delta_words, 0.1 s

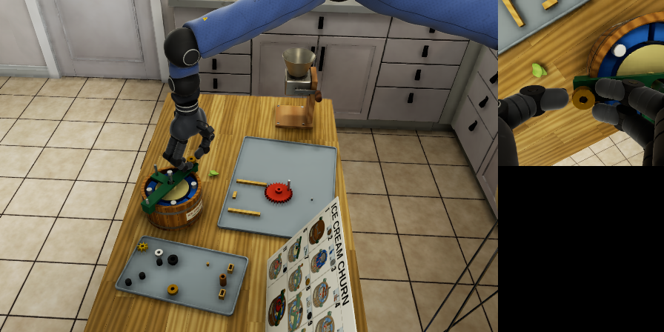R -153 829 933, 0 100 -1, -66 -1 -75, 27, tips 0 -25 159, 15 24 161, -15 24 160. Base. Camera 947, 1 67 74, 100 -1 0

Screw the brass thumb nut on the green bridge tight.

R left 1 down 2 ccw 26 close 1t500500500i500500500m500500500 B500500500
